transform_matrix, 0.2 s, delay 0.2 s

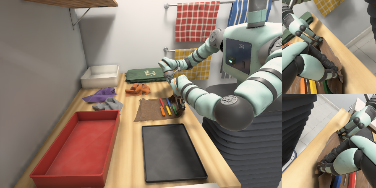R 338 -151 823, -21 3 -98, 2 100 2, 0, tips 12 33 105, 18 41 105, 4 40 105. L 339 -22 824, -21 -5 -98, 0 100 -5, 0, tips 10 -33 105, 18 -39 105, 2 -41 105. Base. Camera 585 715 1258, -4 -90 -43, -100 6 -5
right matrix: -0.977 0.021 -0.211 0.338 0.015 0.999 0.028 -0.151 0.212 0.024 -0.977 0.823; gripper: 0.000; thumb: 0.012 0.033 0.105; index: 0.018 0.041 0.105; middle: 0.004 0.040 0.105
left matrix: -0.979 0.003 -0.205 0.339 0.014 0.999 -0.053 -0.022 0.205 -0.055 -0.977 0.824; gripper: 0.000; thumb: 0.010 -0.033 0.105; index: 0.018 -0.039 0.105; middle: 0.002 -0.041 0.105
base: 0.000 0.000 0.000

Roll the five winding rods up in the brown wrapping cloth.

right matrix: -0.959 0.022 -0.283 0.349 0.013 0.999 0.034 -0.151 0.284 0.029 -0.959 0.831; thumb: 0.016 0.063 0.090; index: 0.015 0.022 0.095; middle: 0.004 0.030 0.100
left matrix: -0.962 -0.010 -0.274 0.351 0.009 0.998 -0.067 -0.022 0.274 -0.067 -0.959 0.831; thumb: 0.016 -0.062 0.090; index: 0.015 -0.022 0.096; middle: 0.005 -0.031 0.100
